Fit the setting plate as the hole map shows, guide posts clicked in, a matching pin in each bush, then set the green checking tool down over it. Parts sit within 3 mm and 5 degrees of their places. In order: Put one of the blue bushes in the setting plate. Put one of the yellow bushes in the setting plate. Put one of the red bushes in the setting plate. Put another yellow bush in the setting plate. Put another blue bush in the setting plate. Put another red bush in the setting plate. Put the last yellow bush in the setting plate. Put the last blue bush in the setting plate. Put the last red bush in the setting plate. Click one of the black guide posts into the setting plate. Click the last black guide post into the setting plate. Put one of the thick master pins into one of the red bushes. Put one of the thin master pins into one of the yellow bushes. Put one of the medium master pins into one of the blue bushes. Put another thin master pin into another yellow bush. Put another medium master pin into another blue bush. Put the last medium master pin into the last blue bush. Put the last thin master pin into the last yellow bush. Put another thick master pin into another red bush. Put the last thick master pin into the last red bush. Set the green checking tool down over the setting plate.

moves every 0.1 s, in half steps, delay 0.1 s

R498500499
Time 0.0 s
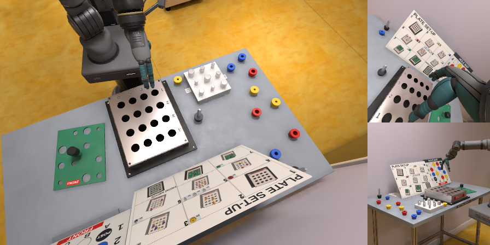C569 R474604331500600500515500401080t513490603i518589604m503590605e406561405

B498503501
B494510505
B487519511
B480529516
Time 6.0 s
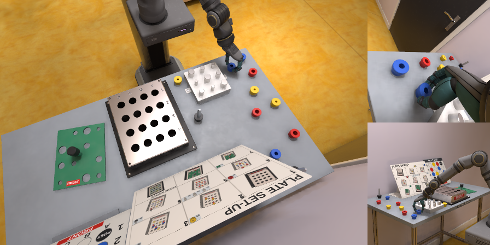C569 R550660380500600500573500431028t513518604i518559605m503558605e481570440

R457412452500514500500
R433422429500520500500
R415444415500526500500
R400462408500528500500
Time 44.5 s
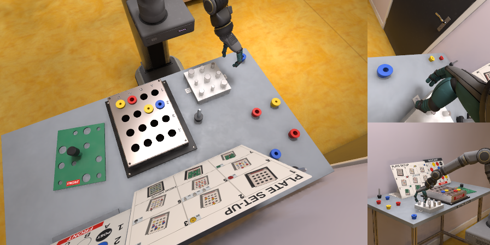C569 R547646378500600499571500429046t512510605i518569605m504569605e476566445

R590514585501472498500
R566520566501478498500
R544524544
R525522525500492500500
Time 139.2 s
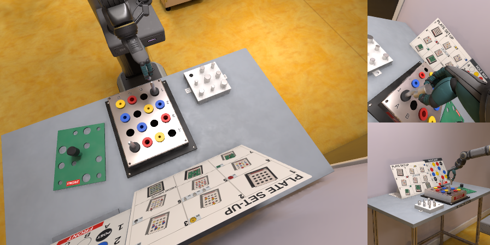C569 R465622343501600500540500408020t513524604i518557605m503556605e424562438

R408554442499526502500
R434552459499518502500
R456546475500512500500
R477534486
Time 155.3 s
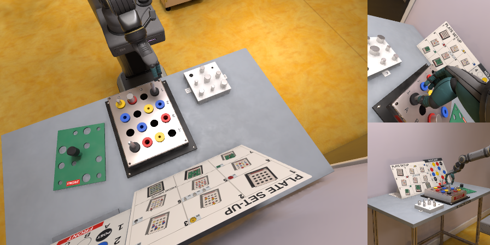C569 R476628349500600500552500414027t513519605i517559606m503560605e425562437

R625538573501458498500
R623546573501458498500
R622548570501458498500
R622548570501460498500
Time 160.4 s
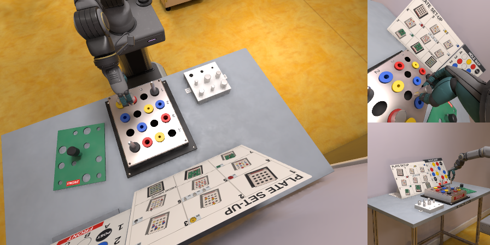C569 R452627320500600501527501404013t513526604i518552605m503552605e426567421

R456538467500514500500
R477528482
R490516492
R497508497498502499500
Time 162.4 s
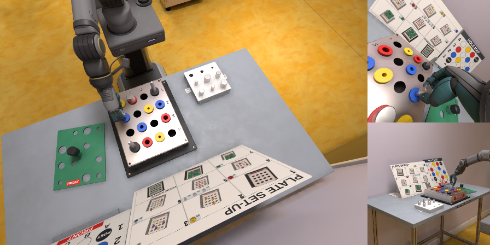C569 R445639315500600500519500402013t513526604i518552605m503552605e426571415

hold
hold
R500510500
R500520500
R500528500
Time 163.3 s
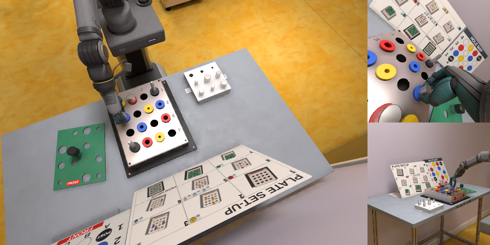C569 R445645315500600500519500402015t513525605i518553606m503552605e426572413

Rt499498500i500502500m500503500
Rt500498500i500503500m500503500
Rt500496500i500504500m500504500
Rt500497500
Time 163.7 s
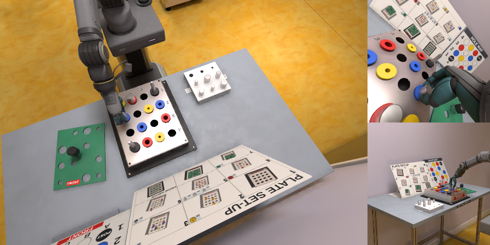C569 R445645315500600500519500402020t513523605i518556606m503555605e426572413

Rm500503500
R498490499
R498474499
R506454502500498500500
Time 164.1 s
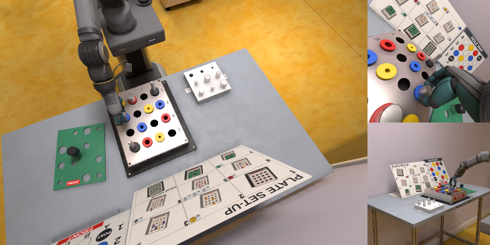C569 R445644315500600500519500402025t513521604i518558606m503558605e426572413

R518434508500496500500
R546428520500490500500t500501500i499499500m500499500
R579436535500482500500
R608448549500476500500
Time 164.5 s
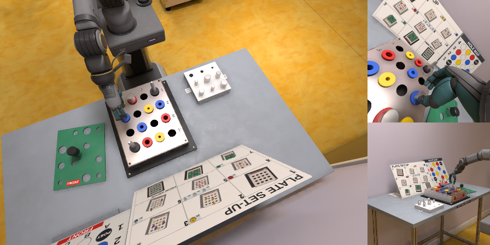C569 R448635316501600500521500402024t513521604i518558606m503558605e426571416

R623460560502472501500
R630470566502470501500
R632478573500468500500
R628494576500468500500
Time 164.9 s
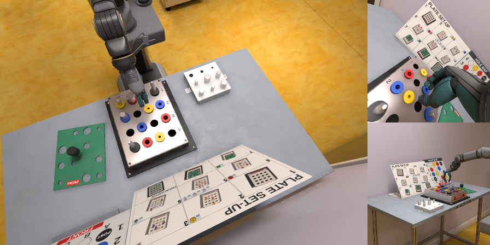C569 R468629325500600500536500407023t513521604i517557606m503558605e429568421

R627510580500470500500
R623530581500470500500
R618544583500470500500
R611552585500470500500
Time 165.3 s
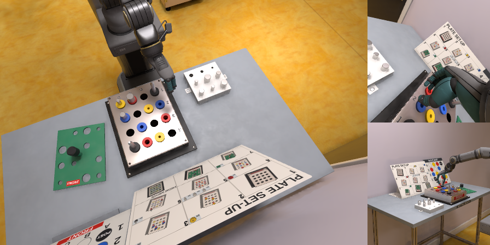C569 R488631338500600500551500414023t513521604i517557606m503558605e432567424

R606556586501472498500
R596556580501474498500
R580554569501478498500
R558548553500484500500
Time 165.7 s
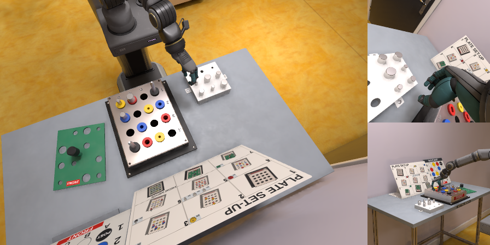C569 R504639350500600500563500422023t513521604i517557606m503558605e436568426

R537542533500490500500
R519532519502494501500
hold
hold
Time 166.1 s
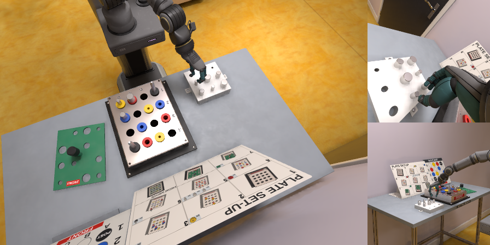C569 R511646356500600500568500426023t513521604i517557606m503558605e440569425

hold
hold
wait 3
R498514499
R498530499
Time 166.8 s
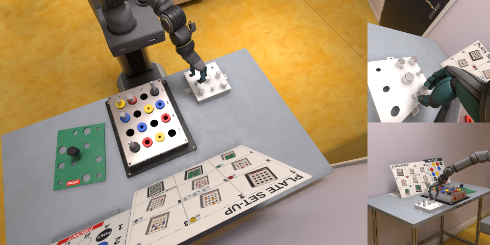C569 R511646356500600500568500427023t513521604i517557606m503558605e440569425

R498544499
R498550499t500503500i500496500m500498500
R498544499t500505500i500494500m500496500
R498534499i500494500m500496500
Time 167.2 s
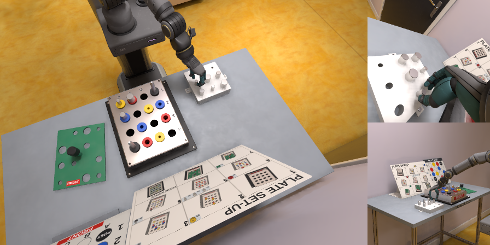C569 R511653356500600501568501427020t513523604i517555606m503557605e441570423

R498520499t500505500i500494499m500496500
Rt500504500i500494499m500496500
Rt500504500i500494500m500496500
Rt500499500i501500500m500496500
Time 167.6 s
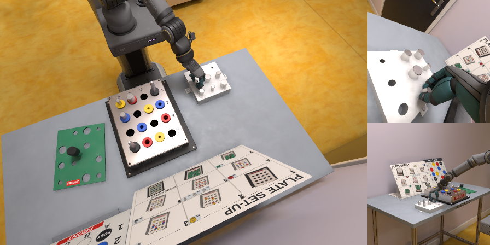C569 R511656356500600500568500427010t513527605i517549605m503552605e442571422

Ri500501500m500495501
Ri500501499m500495500
Rt500503499i500497499m500500499
Rt500507498i500494498m500500498
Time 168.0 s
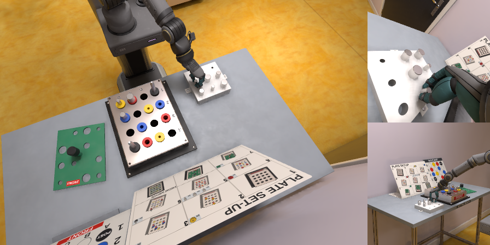C569 R511656356500600500568500427010t513526605i518550605m503547606e442571422

R501492498t500506499i500496499m500500499
R501476498t500506499
R501458498i499496499
R498446499
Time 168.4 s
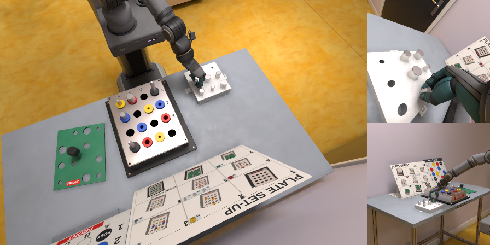C569 R511655356500600500568501427008t512528605i518549605m503549605e442571422

R491434491500502500500t501504499
R477424473500506500500
R456420449500514500500
R432428427500520500500
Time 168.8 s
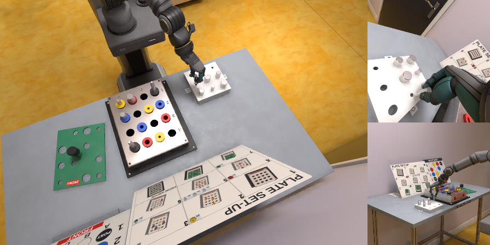C569 R509645354500600500567500426008t513528605i518548605m503548605e440569424

R413438412500526500500
R400448408500530500500
R391452409500530500500
R385452413500530500500
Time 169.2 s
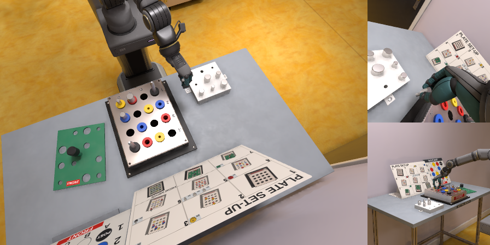C569 R496635341500600500556500417008t513528605i518548605m503548605e436568424

R382460419500530500500
R381474427500530500500
R388494437500528500500
R403514451498524499500
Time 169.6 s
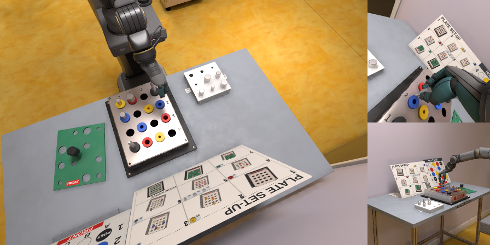C569 R478629329500600501542501409008t513528605i518548605m503548605e432568422

R425526465500518500500
R453530478
R472526489499506502500
hold
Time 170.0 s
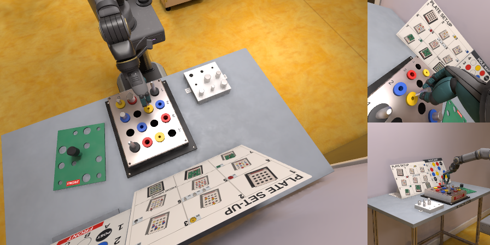C569 R466633324500600501533500406008t513528605i518548605m503548605e430569420

R494508498
hold
hold
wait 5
R501508503
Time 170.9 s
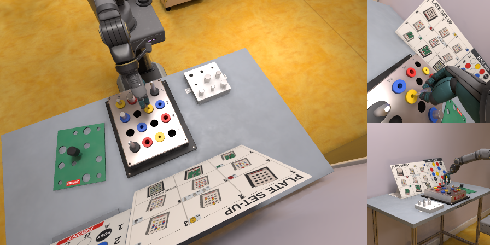C569 R465634323500600500532500405008t513528605i518548605m503548605e430569419

R503518503
R505522504
R504522501
R502520501
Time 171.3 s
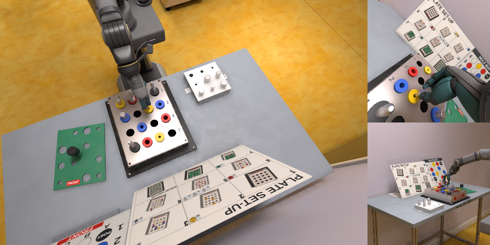C569 R466637324500600500532500405008t513528605i518548605m503548605e430569419

R500516500
R498512499
hold
hold
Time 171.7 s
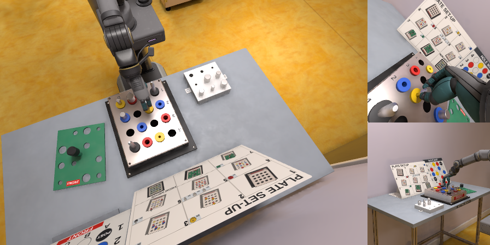C569 R466639324500600500532500405008t513528605i518548605m503548605e431570419

hold
hold
R500510500
R498520499
R498528499
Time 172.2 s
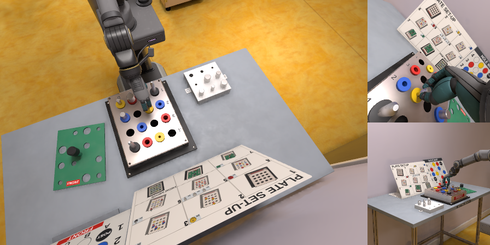C569 R466640324500600500532500405008t513528605i518548605m503548605e431570418

R498528499i500496499
R498520499t500501500i500499500m501500500
R500512500t500499500i500501500m500501500
R500506500t500498500i500501500m500502500
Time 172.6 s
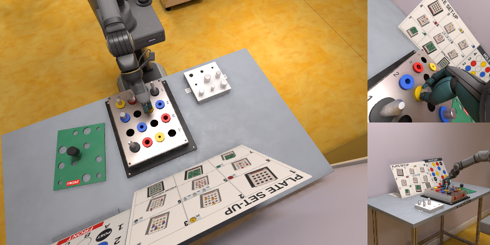C569 R466644324500600500532500405009t513527605i518549606m503549605e431570417

Rt500498500i500502500m499502500
Rt500498500i500503500m500503500
Rt500495500i500506500m500506500
Rt500497500
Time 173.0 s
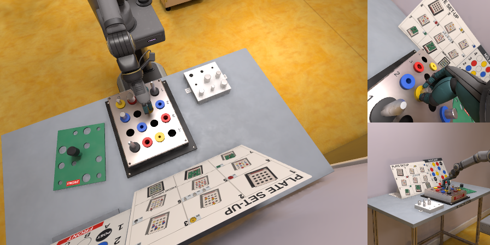C569 R466645324500600500532500405014t512525605i518551606m503552605e431571417

hold
hold
R498484499
R500466500
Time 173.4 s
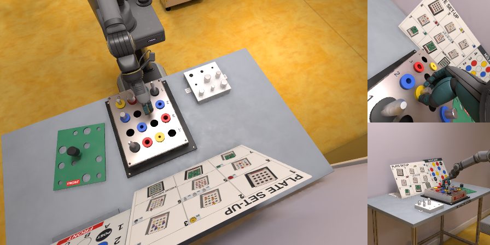C569 R466645324500600500532500405021t512523605i518556606m503556605e431571417

R511446504500496500500
R530438512500492500500t500499500i500502500m500501500
R565452528500482500500t500496500i500504500m500503500
R596474542501474498500
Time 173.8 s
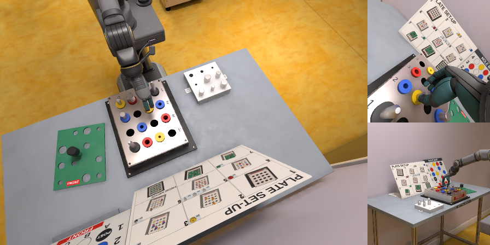C569 R469637325500600500535500406022t512522605i518557606m503557605e431569419

R618496556501468498500
R628508564500464500500
R629514568500462500500
R630516573500462500500
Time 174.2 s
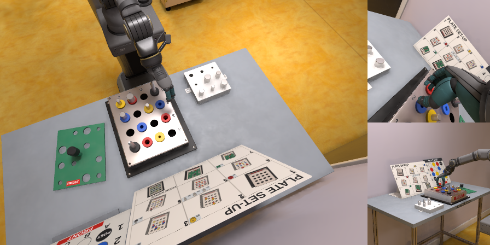C569 R486636333500600500550500413028t512519605i518560606m503559605e433569421

R627516576500462500500
R623514579501462498500
R622514583501462498500
R619516586501464498500
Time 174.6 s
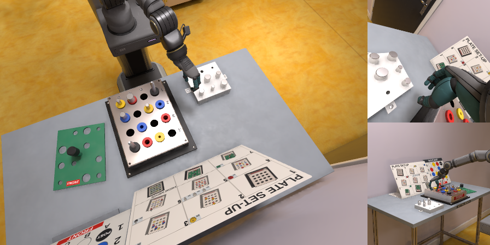C569 R507639345500600500567500425028t512519605i518560606m503559605e438570421

R614516588500464500500
R608516588500464500500
R592518577500468500500
R575522565501474498500
